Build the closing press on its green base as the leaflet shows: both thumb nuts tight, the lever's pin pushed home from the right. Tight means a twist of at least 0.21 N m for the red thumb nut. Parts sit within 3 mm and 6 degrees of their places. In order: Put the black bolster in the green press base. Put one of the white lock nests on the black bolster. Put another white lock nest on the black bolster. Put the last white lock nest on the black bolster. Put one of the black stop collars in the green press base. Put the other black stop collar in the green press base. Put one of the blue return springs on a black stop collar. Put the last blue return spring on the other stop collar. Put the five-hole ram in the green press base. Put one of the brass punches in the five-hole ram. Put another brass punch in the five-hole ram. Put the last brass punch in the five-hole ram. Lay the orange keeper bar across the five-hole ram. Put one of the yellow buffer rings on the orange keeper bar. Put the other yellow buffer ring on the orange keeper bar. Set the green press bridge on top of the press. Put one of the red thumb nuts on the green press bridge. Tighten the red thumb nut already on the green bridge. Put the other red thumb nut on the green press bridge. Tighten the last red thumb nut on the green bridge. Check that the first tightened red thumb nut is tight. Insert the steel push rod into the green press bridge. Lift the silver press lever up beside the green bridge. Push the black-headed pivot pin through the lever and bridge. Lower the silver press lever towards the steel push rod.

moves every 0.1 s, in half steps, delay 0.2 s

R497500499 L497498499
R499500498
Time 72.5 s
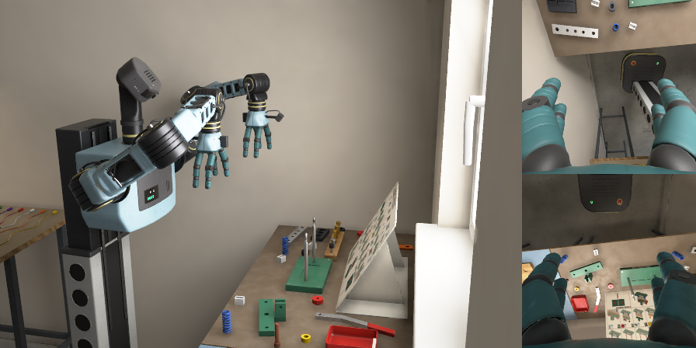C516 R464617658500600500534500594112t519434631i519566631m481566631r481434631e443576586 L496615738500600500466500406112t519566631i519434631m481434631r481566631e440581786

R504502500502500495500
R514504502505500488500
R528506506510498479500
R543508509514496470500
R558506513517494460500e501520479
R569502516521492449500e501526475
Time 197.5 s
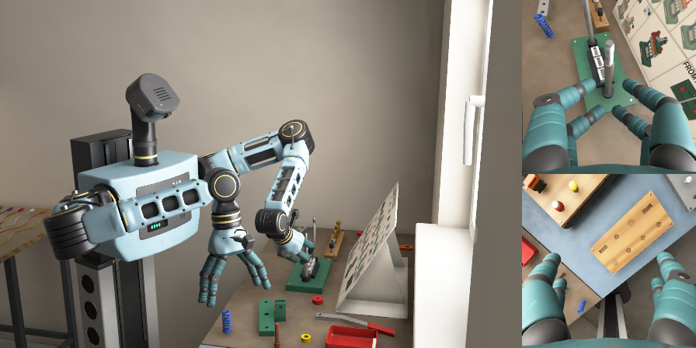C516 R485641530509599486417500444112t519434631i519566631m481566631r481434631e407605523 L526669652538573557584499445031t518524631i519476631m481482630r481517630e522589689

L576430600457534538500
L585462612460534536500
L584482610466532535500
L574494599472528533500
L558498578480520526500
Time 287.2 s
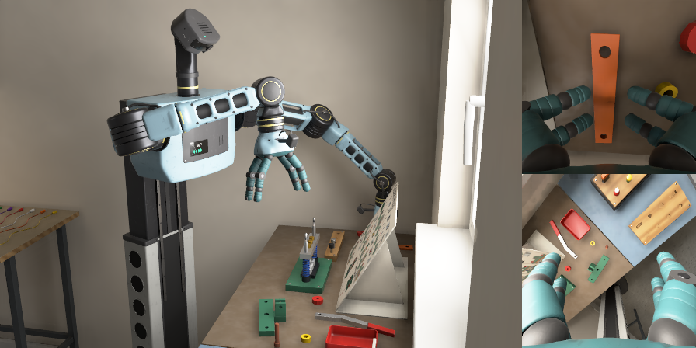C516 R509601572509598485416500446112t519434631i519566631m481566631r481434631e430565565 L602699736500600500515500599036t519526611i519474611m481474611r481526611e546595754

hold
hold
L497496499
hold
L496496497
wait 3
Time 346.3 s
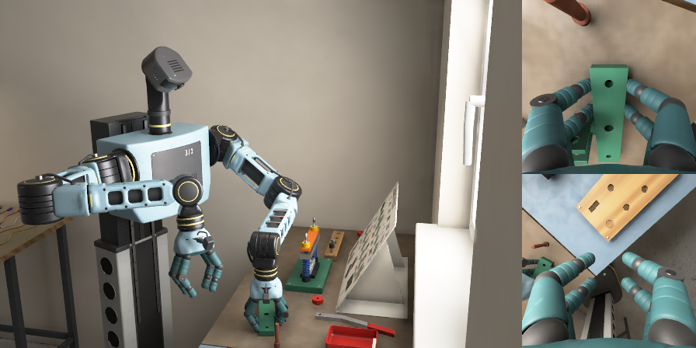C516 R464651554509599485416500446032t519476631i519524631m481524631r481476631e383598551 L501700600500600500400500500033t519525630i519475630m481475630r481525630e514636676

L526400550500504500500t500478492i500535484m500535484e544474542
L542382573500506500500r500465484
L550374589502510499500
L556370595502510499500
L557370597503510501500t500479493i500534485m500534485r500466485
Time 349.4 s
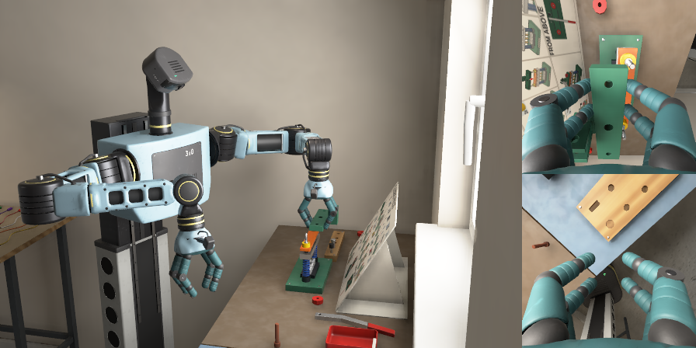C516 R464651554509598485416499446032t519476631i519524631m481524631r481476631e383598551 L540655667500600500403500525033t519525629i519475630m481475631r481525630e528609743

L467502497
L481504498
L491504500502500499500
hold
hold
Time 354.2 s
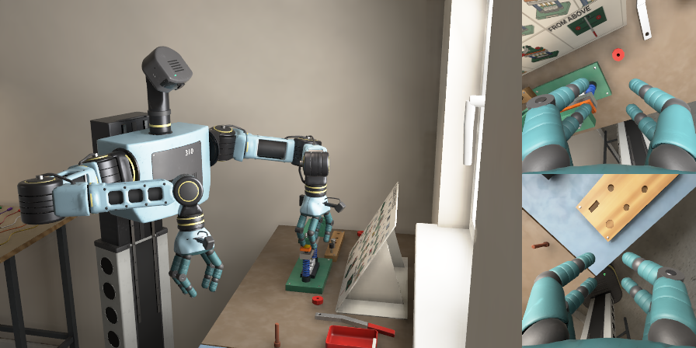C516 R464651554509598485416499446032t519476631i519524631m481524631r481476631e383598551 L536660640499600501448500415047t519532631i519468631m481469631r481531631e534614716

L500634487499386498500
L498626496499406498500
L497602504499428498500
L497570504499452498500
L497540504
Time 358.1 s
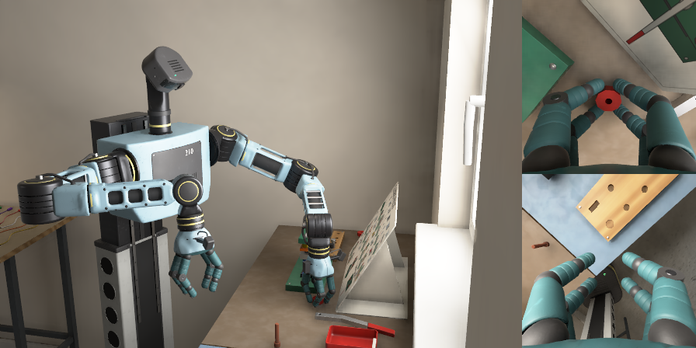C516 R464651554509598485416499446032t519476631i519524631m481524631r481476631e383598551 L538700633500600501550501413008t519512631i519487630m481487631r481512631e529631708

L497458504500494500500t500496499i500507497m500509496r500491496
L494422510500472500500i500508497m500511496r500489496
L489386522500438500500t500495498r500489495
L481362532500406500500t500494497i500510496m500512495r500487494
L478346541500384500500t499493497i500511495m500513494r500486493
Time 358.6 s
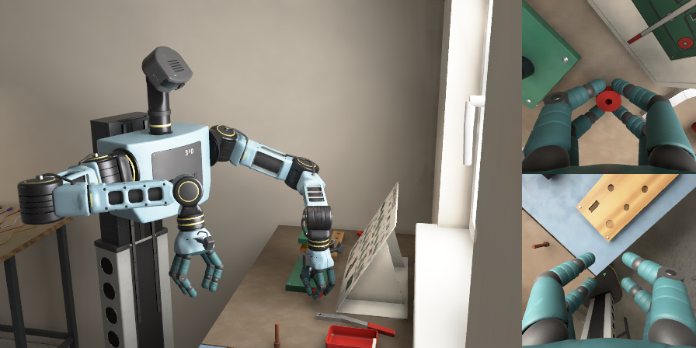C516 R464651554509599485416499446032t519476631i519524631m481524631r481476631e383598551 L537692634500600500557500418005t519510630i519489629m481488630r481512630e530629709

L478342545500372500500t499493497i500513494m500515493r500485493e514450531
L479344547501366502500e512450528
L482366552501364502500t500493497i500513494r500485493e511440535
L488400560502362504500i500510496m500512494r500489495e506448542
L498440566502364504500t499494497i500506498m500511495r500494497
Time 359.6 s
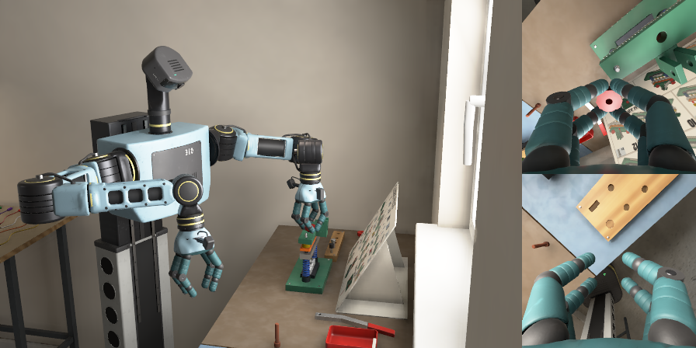C516 R464651554509599485416500446032t519476631i519524631m481524631r481476631e383598551 L533653654500600499573500568001t519509629i519491629m481491629r481508629e533614728

L500502509500486500500t499496499m500507497
Lt499499500i500503499m500503499r500497499
Li500502499
Lm500502499r500498499
L497500504t499500499i500501499m500501499
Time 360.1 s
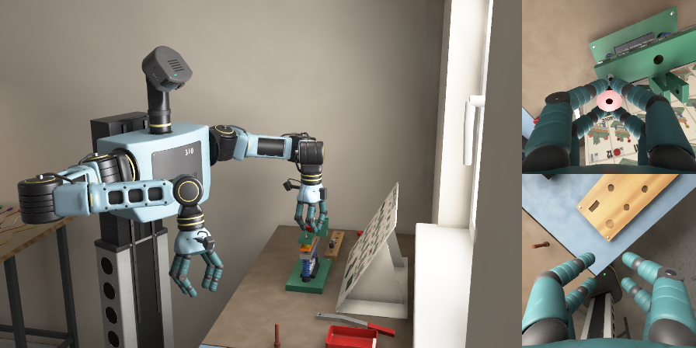C516 R464651554509598485416499446032t519476631i519524631m481524631r481476631e383598551 L534655657500600500558500581002t520509629i519491629m481491630r481509629e531614733

L491500509501500502500i500501500r500498500
L483500515
L480500517t499497499i500504499m500504498r500496498
L480500517t499496499i500506498m500506497r500494497
L484500513
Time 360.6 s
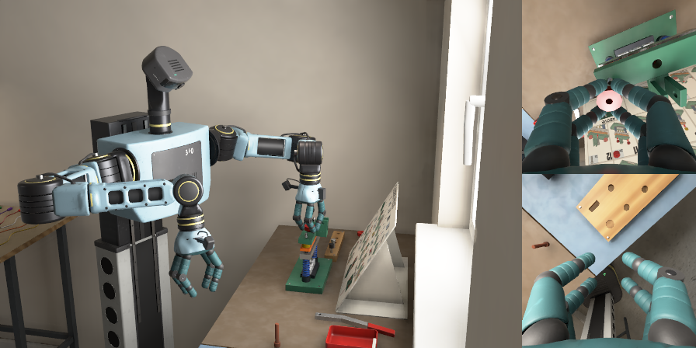C516 R464651554509598485416499446032t519476631i519524631m481524631r481476631e383598551 L533655659499600500558500581003t519510629i519490629m481490630r481510630e531614733

L491500509
L496502505501500502500m501505498
L497506504i501505498r501495498
Lt499498499i501504499m501504499r501496499
hold
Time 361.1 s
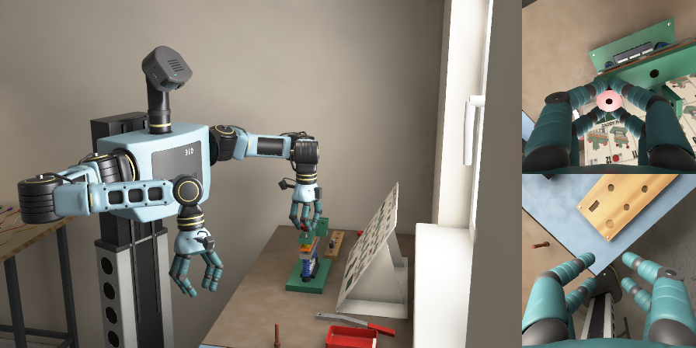C516 R464651554509598485416499446032t519476631i519524631m481524631r481476631e383598551 L531655660499600500558500582002t520509629i519491629m481491629r481509629e530614736

Li501504499m501504499r501496499
Li501503499m501503499r501497499
Li501503499m501503499r501497499
Lt499499500i501503499m501502499r501497499
L498500501i501502499m501502499r501498499
L498502501i501502499m501502499r501498499
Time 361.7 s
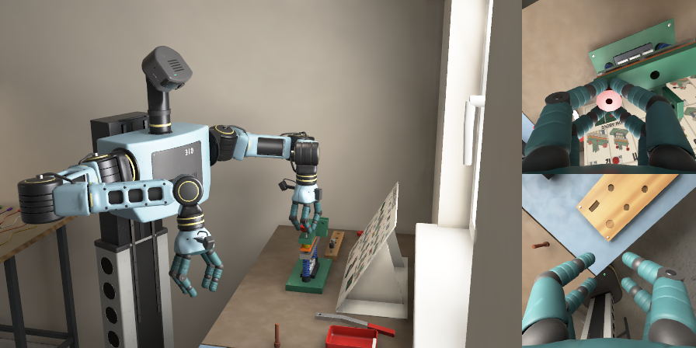C516 R464651554509598485416499446032t519476631i519524631m481524631r481476631e383598551 L530656661499600501558500582002t520509629i519490629m481490630r481509630e530614736

L498506501i501501499m501501499r501499499
L498510501t499500499i501501499m501500499r501499499
L499512503i501501500m501500500r501499500
L499510503t499499499i501501500m501501500r501499500
L499510503t499497499i501505499m501504499r501496499
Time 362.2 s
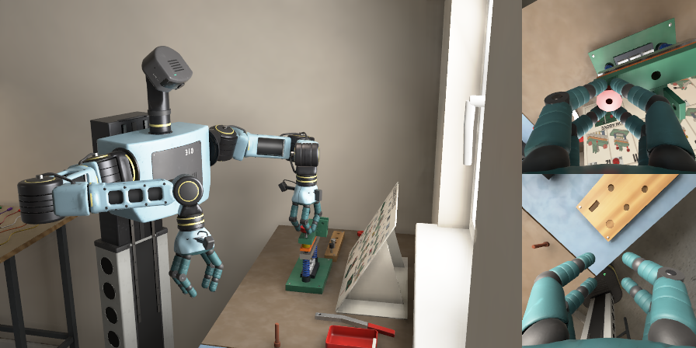C516 R464651554509598485416499446032t519476631i519524631m481524631r481476631e383598551 L530657660499600501558500582003t520509629i519490629m481490630r481510629e530614736

L498498501t499494498i501510496m501509496r501491497
Lt499494497i501510495m501510495r501490496
Li501510496m501509496r501491497
Li501509496m501509496r501491496
Li501509496m501509496r501491496
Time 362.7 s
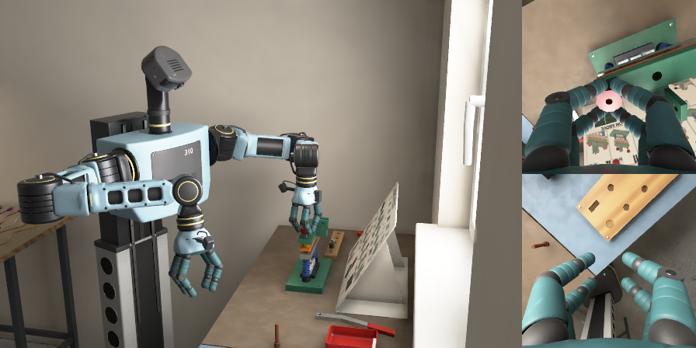C516 R464651554509598485416500446032t519476631i519524631m481524631r481476631e383598551 L530657660499600501558500582001t519508629i519491629m481491629r481509629e530615736

hold
L499500503t499497499i501506498m501505498r501494498
L499500503499500498500i501505498m501505498r501494498
L499502503i501505498m501505498r501495498
Li501505498m501505498r501495498
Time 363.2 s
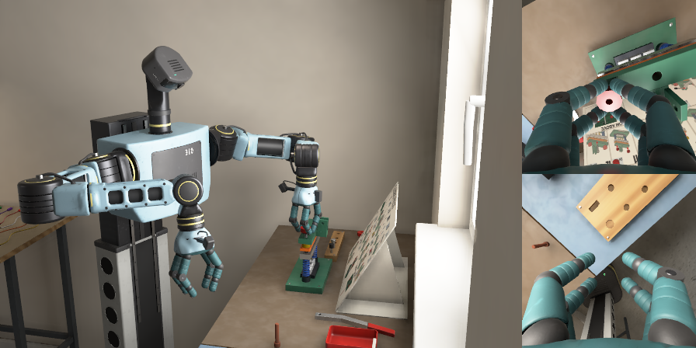C516 R464651554509598485416499446032t519476631i519524631m481524631r481476631e383598551 L530657660499600501558500582001t519509629i519491629m481491629r481509629e530615736

Li501505498m501504498r501495498
Lt499496498i501507497m501506497r501493497
L499502503t499495498i501508497m501507497r501492497
L497502504t499494497i501510495m501509496r501491496
Li501510495m501509496r501490496
L496500502i501510495m501509496r501491496
L497500499i501510496m501510496r501490496
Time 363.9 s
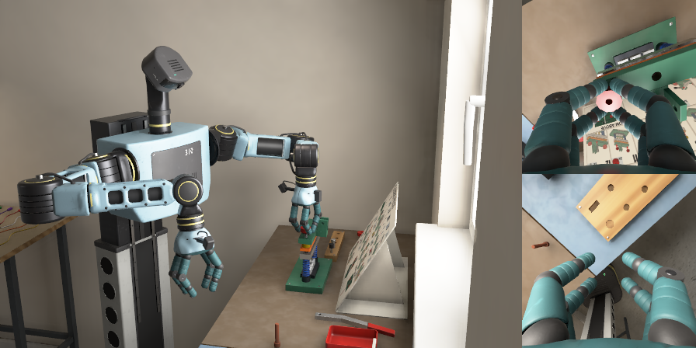C516 R464651554509598485416499446032t519476631i519524631m481524631r481476631e383598551 L530657661500600500558500582001t519508628i519491628m481491629r481509629e530615736

L499502498i501510496m501510496r501490496
Lt498496498i501508497m502507497r502492497
L501502502t498495498i502510496m502508496r502491496
Lt498494498i502510496m502509496r502490496
Li502510496m502509496r502490496
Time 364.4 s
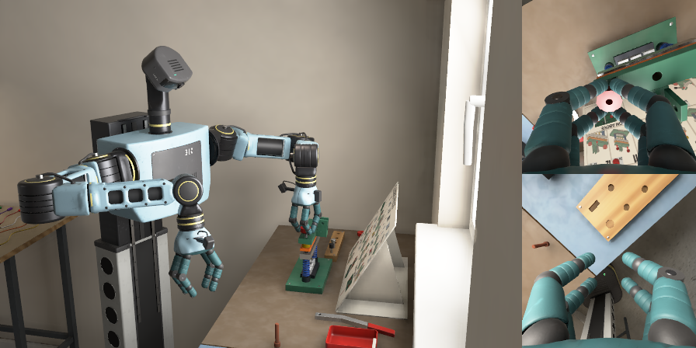C516 R464651554509598485416499446032t519476631i519524631m481524631r481476631e383598551 L530657660499600500558500582001t519509628i519491628m481491629r481509629e530615736

L499502503i502510496m502509496r502490496
L497502504i502509496m502509496r502491496
Lt499495497i502509496m502508496r502492496
L498502501t499495498i502508497m502507497r502492497
Lt499496498i502508497m502507497r502493497
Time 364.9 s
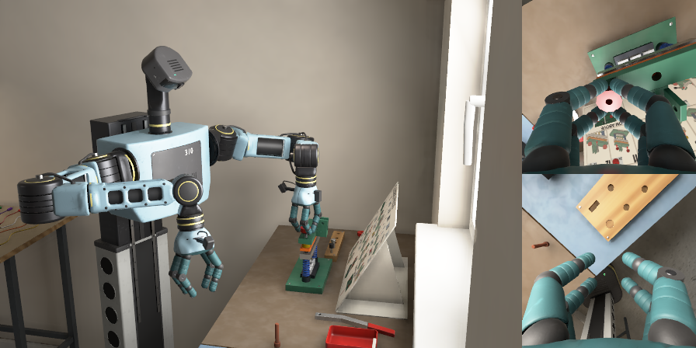C516 R464651554509598485416499446032t519476631i519524631m481524631r481476631e383598551 L530657661499600500558500582001t519508629i519491628m481491629r481509629e530615736

Lt499495498i502509496m502508497r502492497
Li502509496m502508497r502491497
Li502509496m502508497r502492497
Li502509496m502508496r502492496
Li502508497m502507497r502492497
Li502508497m502507497r502492497
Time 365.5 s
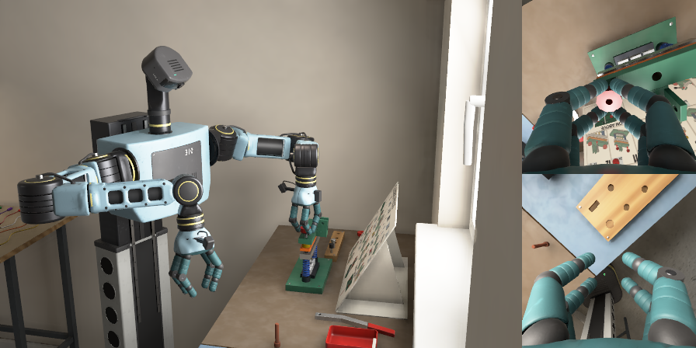C516 R464651554509598485416499446032t519476631i519524631m481524631r481476631e383598551 L530657661499600500558500582001t519509629i519491629m481491629r481509629e530615736

Li502508496m502507497r502492497
L500500500i502508496m502507497r502492497
Li502508496m502507497r502492497
L501502502i502508497m502507497r502492497
Li502508497m502507497r502491497
Li502509497m502507497r502491497
L499502503i502509496m502507497r502491496
L497502504i502509496m502507497r502492496
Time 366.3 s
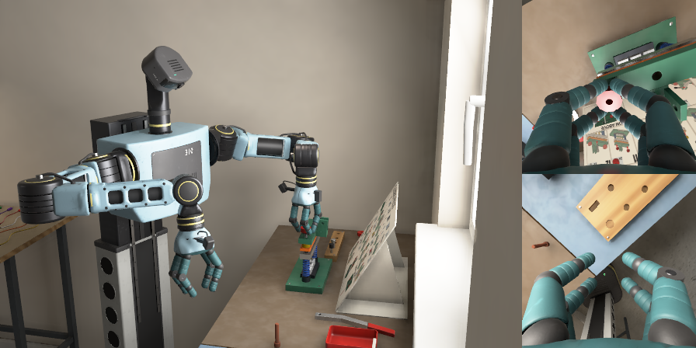C516 R464651554509598485416499446032t519476631i519524631m481524631r481476631e383598551 L531657661499600500558500581001t519508629i519491628m481491629r481509629e530615736

L496502502i502508496m502507497r502492496
L496500500i502508497m502507497r502493497
L497502499i502508497m502507497r502493497
L501502497i502508497m502507497r502492497
L502502499i502509496m502507497r502492497
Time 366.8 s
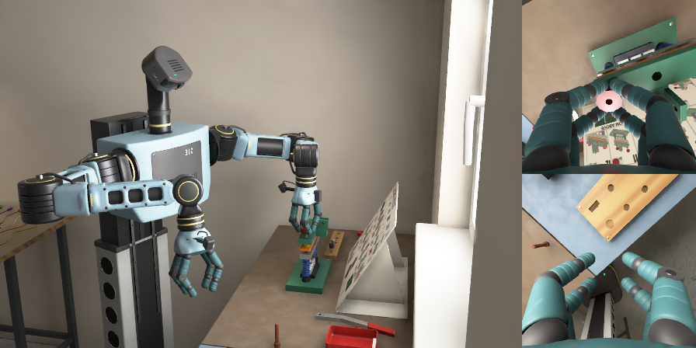C516 R464651554509598485416499446032t519476631i519524631m481524631r481476631e383598551 L530657660499600500558500582001t519508629i519491628m481491629r481509629e530615736

L503500501i502509496m502507497r502492497
L502502504t498495498i502509496m502507497r502492497
L499500507t499498499i502504498m502503499r502496498
L495500507i502504498m502503499r502496498
L493500504i502504499m502503499r502496499
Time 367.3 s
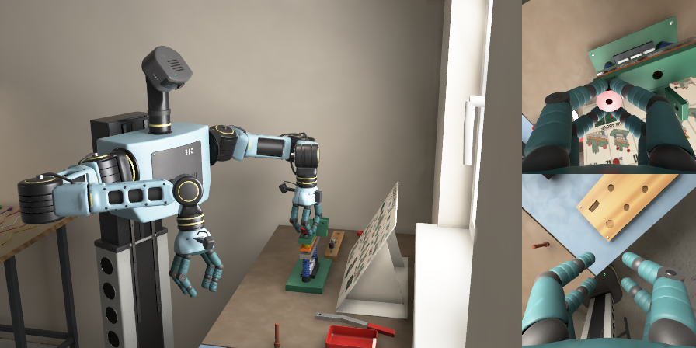C516 R464651554509599485416499446032t519476631i519524631m481524631r481476631e383598551 L531658660499600500558500582001t519509629i519491629m481491629r481509629e530615736

L495502503t499497499i502507498m502505498r502495498
L496502502t499495498i502509496m502507497r502492497
L498502501t499494497i502510495m502509496r502491496
Lt499495498i502509496m502508497r502492497
Li502508497m502507497r502492497
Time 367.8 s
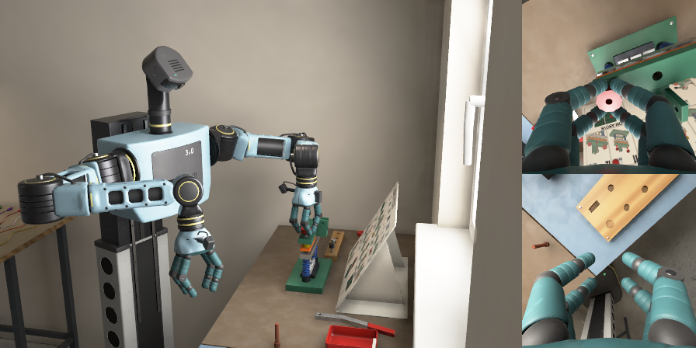C516 R464651554509599485416499446032t519476631i519524631m481524631r481476631e383598551 L531658660500600500558500582002t519509629i519491629m481490630r481509629e530615736

Li502508497m502507497r502492497
Li502508497m502506497r502492497
Lt499499499i502504498m502502499r502497499
L496500502500522500500i502503498m502502499r502497499
L496500502500564500500i502503498m502502499r502498499
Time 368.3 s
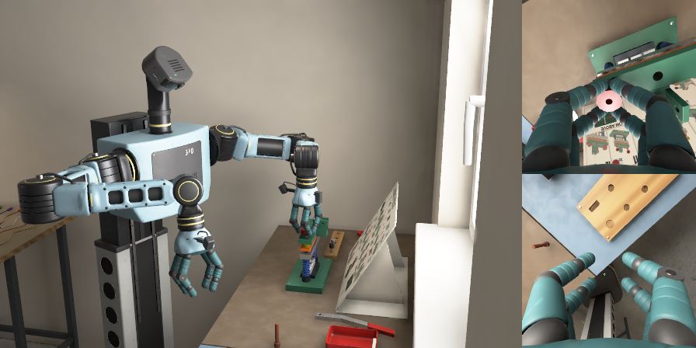C516 R464651554509598485416499446032t519476631i519524631m481524631r481476631e383598551 L531658660499600500558500582001t519509629i519491629m481491629r481509629e530615736

L496500502500604500500t499497499i502505498m502504499r502496498
L496498502500630500500t499495498i502508497m502507497r502492497
L496498502500642500500t499492497i502511495m502511495r502488495
L498498501500646500500i502512495m502511495r502487495
L499498503500648500500t499493497i502511495m502510496r502488495
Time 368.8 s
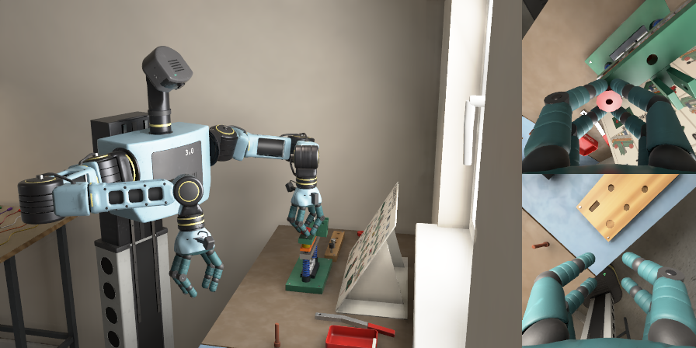C516 R464651554509599485416499446032t519476631i519524631m481524631r481476631e383598551 L531658660500600501588500547002t519509629i519491628m481490630r481510629e530615736

L499498503500648500500t499494497i502510495m502509496r502490495
L498500501500646500500t498495498i502509496m502508497r502491496
L496500502500646500500i502508496m503507497r502492496
L496500502500646500500t498496498i502508497m503507497r503492497e501492502
L499498503500648500500t499496498i502507497m503506497r503493497
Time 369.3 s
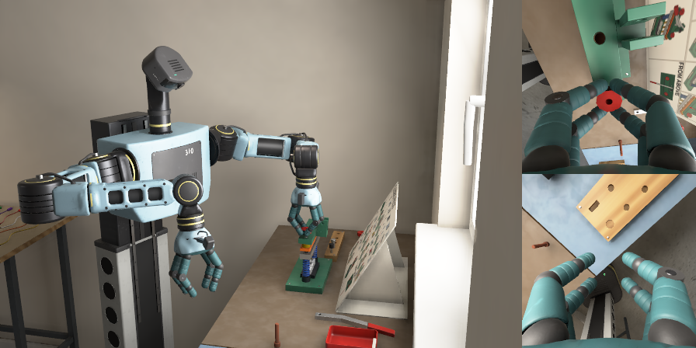C516 R464651554509598485416499446032t519476631i519524631m481524631r481476631e383598551 L531658660500600501580500441001t519508629i519491628m481491630r481509629e530615736

L498498501500648500500i503507497m503506497r503493497
L498498501500648500500i503507497m503506497r503493497
L498500501500646500500i503508497m503507497r503492497
L499500503498646501500i503508497m503507497r503492497
L499500503498646501500i503508497m503507497r503492497
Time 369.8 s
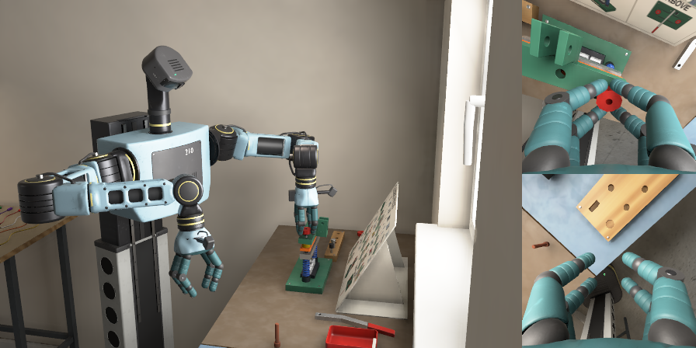C516 R464651554509598485416499446032t519476631i519524631m481524631r481476631e383597551 L531658660501600501501501400001t519509629i519491628m481490630r481509629e530614736

L499498503498646501500i503508496m503507497r503492496
L498498501499646498500i503508496m503507497r503492496
L498498501499646498500i503508496m503507497r503492496
L498498501500646500500i503508497m503507497r503492497e502492499
L499500503500646500500t499495498i503509497m503508497r503492497
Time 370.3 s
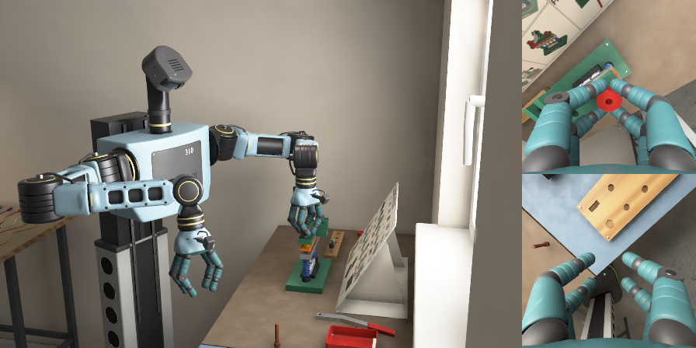C516 R464651554509598485416499446032t519476631i519524631m481524631r481476631e383597551 L531658660501600500415500447001t519509629i519491628m481490630r481509629e530613737

L499500503500646500500i503509496m503508496r503491496
L498498501500648500500i503509496m503508496r503491496
L498498501501648502500i503508496m503507497r503492496
L498498501501648502500i503508496m503507497r503492496
L498500501500626500500i503508497m503507497r503492497
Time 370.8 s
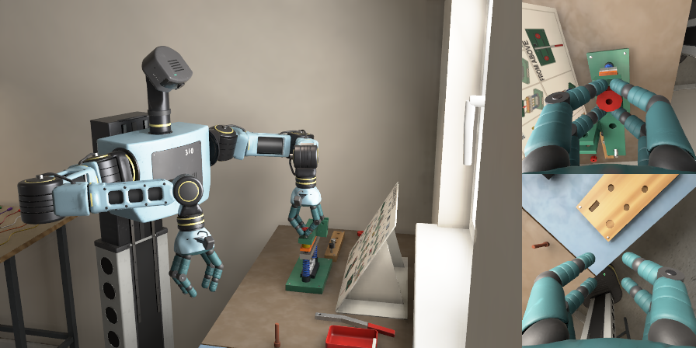C516 R464651554509598485416499446032t519476631i519524631m481524631r481476631e383598551 L531658660500600499411501545001t519509629i519491629m481491629r481509629e530612737

L496500502500582500500i503508497m503507497r503492497
L496500502500542500500i503508497m503507497r503492497
Li503508496m503507497r503492496
Li503508496m503507497r503492496
Lt498496498i503508496m503507497r503492496
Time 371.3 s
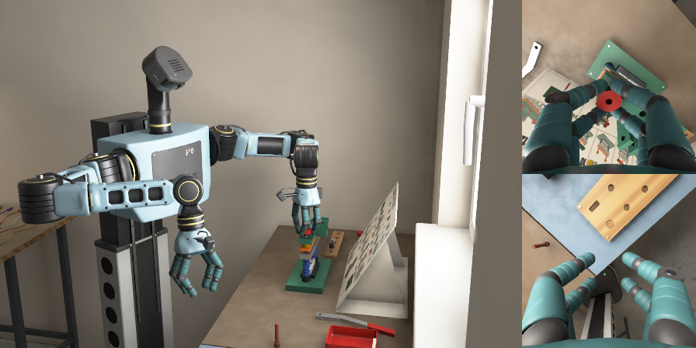C516 R464651554509598485416499446032t519476631i519524631m481524631r481476631e383598551 L531658660499600500467500594001t519508629i519491629m481491629r481509629e530612737

Li503508497m503507497r503493497
Lt499496499i502507498m502506498r502494498
L498498501500498500500t500498499i501503499m501502499r501498499
L498498501500496500500t500501500i500499500m500499500r500501500
L498498501500494500500t500503500i500497500m500497500r500503500
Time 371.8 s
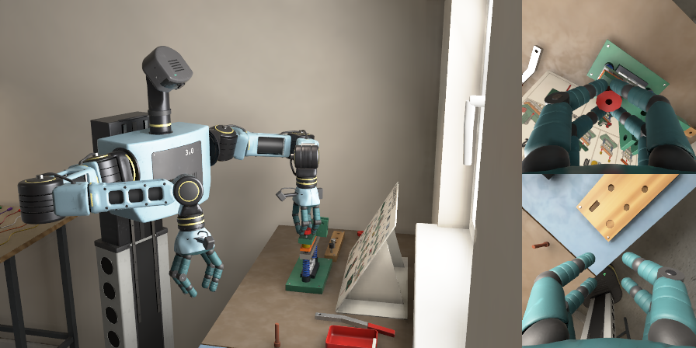C516 R464651554509598485416499446032t519476631i519524631m481524631r481476631e383598551 L531658660499600500469500595002t519509629i519491629m481490630r481509629e530613737

L496500502500488500500t500505500i500495500m500495500r500505500
L496500502500456500500t499511501i500489501m500489501r500511501
L498500501500416500500t499513502i500487502m500487502r500513502
L498498501500382500500t499509502i500487502m500487502r500509502
L498498501499364498500t500503501i500496501m500495501r500504501e500496500
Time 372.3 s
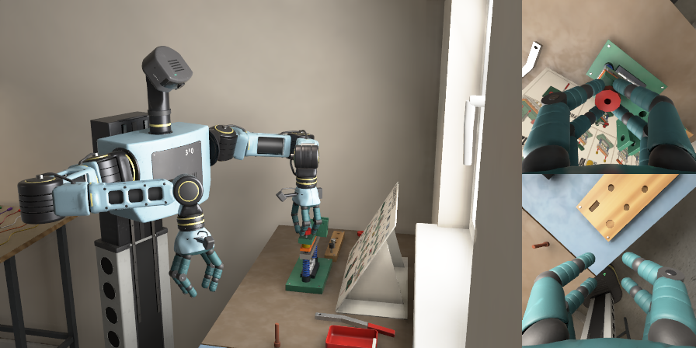C516 R464651554509598485416499446032t519476631i519524631m481524631r481476631e383598551 L531658661499600500456500590016t519516629i519484629m481484630r481516630e530613737

L498498501499356498500m500499500
L499500503499352498500m500502500
L497500504500350500500i500502500
L496500502500350500500
L498498501500350500500
